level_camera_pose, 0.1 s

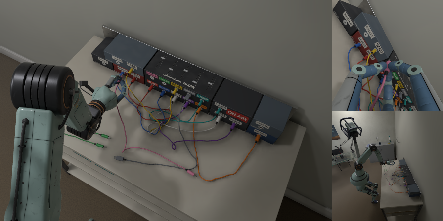R -166 877 657, 36 24 90, 85 -48 -21, 5, tips 0 -10 145, 9 4 144, -9 7 145. Base. Camera 1046, 1 86 52, 100 -2 0
R459719414536524590585452479005t500500500i500500500m500500500 B500500500

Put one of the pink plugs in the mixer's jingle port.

R468728414545524586582452470024t499524484i471485474m527478475
